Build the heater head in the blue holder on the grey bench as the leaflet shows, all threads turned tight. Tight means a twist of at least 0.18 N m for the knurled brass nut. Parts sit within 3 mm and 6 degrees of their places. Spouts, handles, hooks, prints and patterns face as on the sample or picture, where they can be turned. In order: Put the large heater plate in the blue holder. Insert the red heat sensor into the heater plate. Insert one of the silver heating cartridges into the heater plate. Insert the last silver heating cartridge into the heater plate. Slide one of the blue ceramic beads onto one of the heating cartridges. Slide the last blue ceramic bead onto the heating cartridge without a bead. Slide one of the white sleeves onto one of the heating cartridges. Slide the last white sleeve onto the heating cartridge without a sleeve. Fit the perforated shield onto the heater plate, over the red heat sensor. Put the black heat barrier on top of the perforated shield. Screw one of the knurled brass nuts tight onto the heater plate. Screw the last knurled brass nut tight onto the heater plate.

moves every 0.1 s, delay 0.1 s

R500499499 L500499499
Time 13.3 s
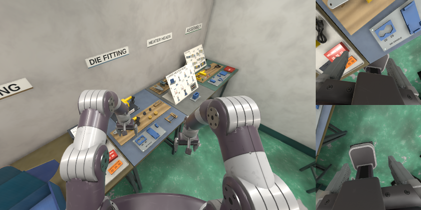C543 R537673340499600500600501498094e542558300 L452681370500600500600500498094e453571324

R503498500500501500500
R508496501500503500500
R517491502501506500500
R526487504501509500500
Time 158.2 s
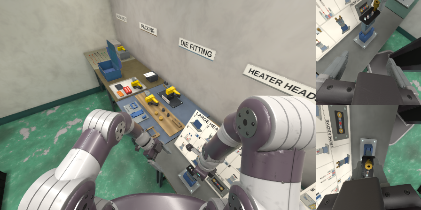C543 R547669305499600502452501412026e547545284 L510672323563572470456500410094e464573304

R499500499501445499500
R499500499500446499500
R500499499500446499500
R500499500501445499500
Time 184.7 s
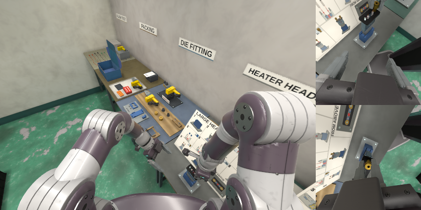C543 R547669305498600501445500416016e547544287 L510672323563572470456500410094e464573304

R499499499500509500500
hold
hold
R500499499500520501500
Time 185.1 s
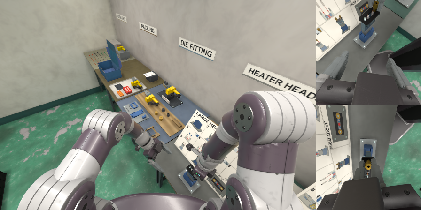C543 R547669305499600502432500426016e547544287 L510672323563572470456500410094e464573304

R500499499500541501500
R500499499499547501500
R499499499499543501500
R499499499500527500500
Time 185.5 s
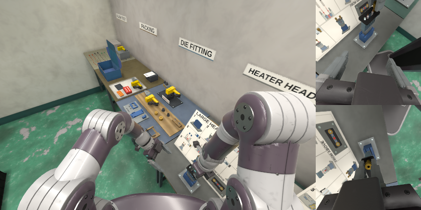C543 R547669305498600502403499475016e547544287 L510672323563572470456500410094e464572304

hold
hold
hold
R500499499500503500500
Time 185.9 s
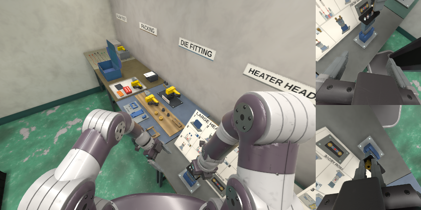C543 R547669305499600502400499491016e547544287 L510672323563572470456500410094e464573304

R500499499500506500510
R500499499500505500500
hold
hold
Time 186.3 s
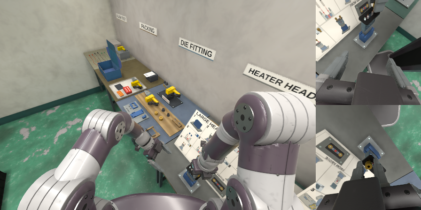C543 R547669305499600502400499497026e547544287 L510672323563572470456500410094e464573304

R499499499500496500500e500502495
R499499499500478500500
R500499499501459499500
R500500499501450499500
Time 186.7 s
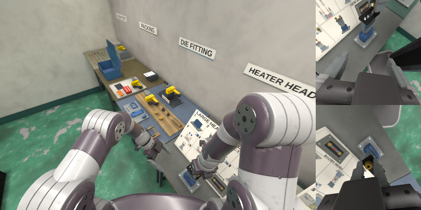C543 R547668305498600502403499474026e547544285 L510671323563572470456500410094e464572303

R500500500501449499500
R500499500500450499500
R500499499500450499500
R500500499501449500500
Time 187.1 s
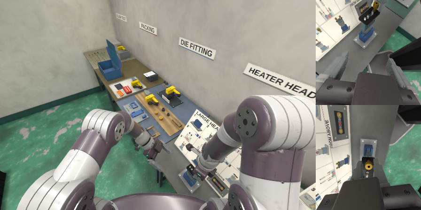C543 R547668305499600502450501413026e547544284 L510671323563572470456500410094e464572303

R500500499501452500500
R500499499500471499500
hold
R499500499500499500500
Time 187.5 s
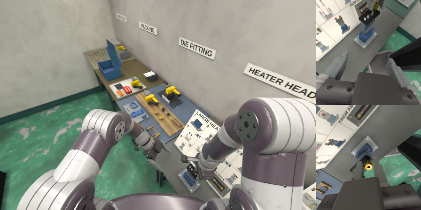C543 R547669305499600502503502400026e547544283 L510671323563572470456500410094e464572303

R499500499500500500474
hold
hold
R500499499
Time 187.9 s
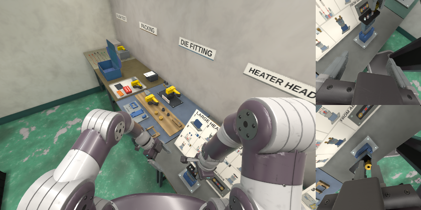C543 R547669305499600501503501400016e547545283 L510671323563572470456500410094e464572303

R500499499500503500500
R500499499500519501500
R500499499500535501500
R500499499500542501500
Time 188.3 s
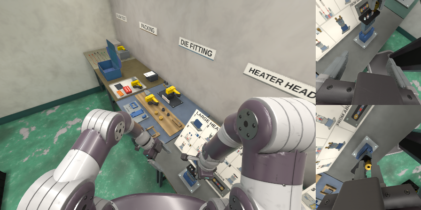C543 R547669305498600502475501403016e547544284 L510671323563572470456500410094e464572303

R499499499500540500500
R499499499500525500500
hold
hold
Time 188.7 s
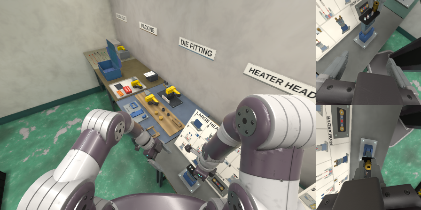C543 R547669305499600502440501420016e547544285 L510671323563572470456500410094e464572303

R500499499500520501500
R500499499500541501500
R500499499499547501500
R499499500499544501500
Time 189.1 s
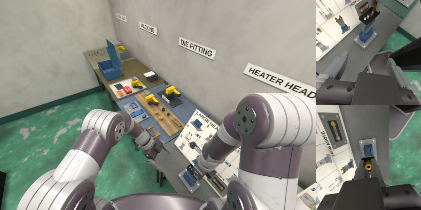C543 R547669305498600502409499458016e548544286 L510671323563572470456500410094e464572303

R499499499500527500500
hold
hold
R500499499500500500500
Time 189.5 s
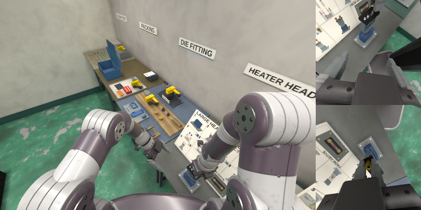C543 R547669305499600502402499480016e547544286 L510671323563572470456500410094e464572303

hold
hold
R500499499500509500500e500500494
R500499499500516500510
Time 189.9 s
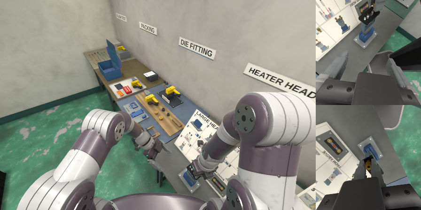C543 R547668305499600501401499486016e547544285 L510670323563572470456500410094e464572303

R500499499500511500500
R500499499500504500500
hold
R500499499500497500500
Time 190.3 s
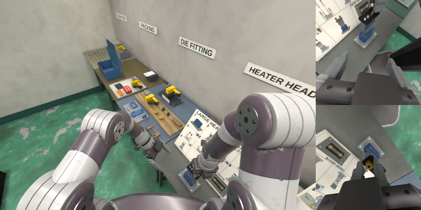C543 R547668305499600501400499496026e547543285 L510670323563572470456500410094e464571303

R500499499501478500500
R500499499501459499500
R500499499501451499500
R499500499501449499500
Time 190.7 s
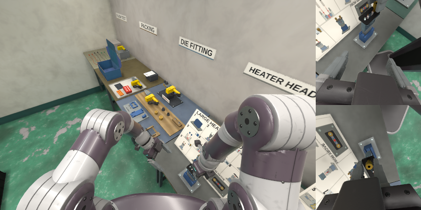C543 R547668305499600502415500447026e547543284 L510670323563572470456500410094e464571303

R499500500501448499500
R500499500500450499500
R500499499500450499500
R500499499501453499500
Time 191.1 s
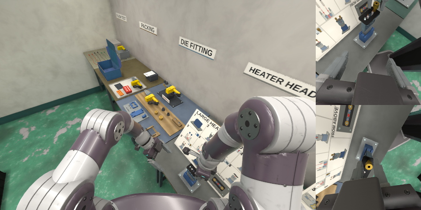C543 R547668305499600501478501402026e547544283 L510670323563572470456500410094e464571303

R500499499501471500500
R499499499500490500500
hold
R500500499500501500474
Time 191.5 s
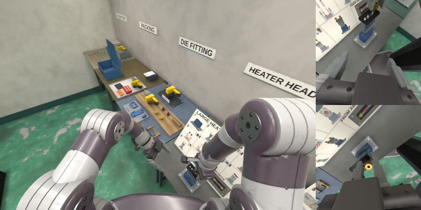C543 R547668305499600502504502400026e547544282 L510670323563572470456500410094e464571303

hold
R500499499500500500500
hold
R500499499500503500500
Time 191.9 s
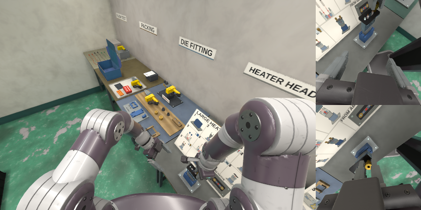C543 R547668305499600502504502400016e547544282 L510670323563572470456500410094e464571303

R500499499500516500500
R500499499500530500500
R500499499500536501500
R500499499500535501500
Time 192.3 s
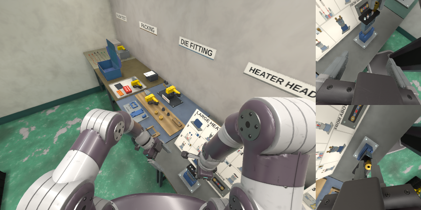C543 R547668305499600502466501406016e547544282 L510670323563572470456500410094e464571303

R500499499500521500500
R500500500500507500500
hold
hold
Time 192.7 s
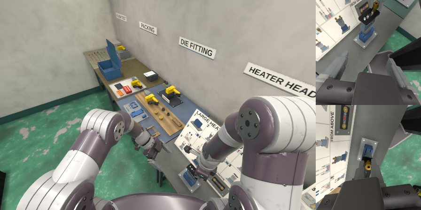C543 R547668305499600502449501414016e547544283 L510670323563572470456500410094e464571303

R500499500500524500500e500502493 Le500500501
R500499500500547501500
R500500499500554501500
R500500499500551500500
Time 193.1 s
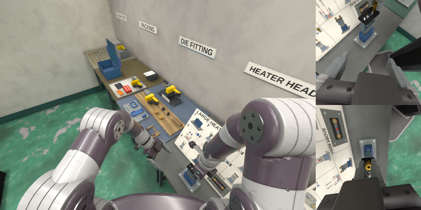C543 R547667305498600502412499453017e547543282 L510669323563572470456501410094e464570303

R500500500499532500500
R500500500500512500500
hold
hold
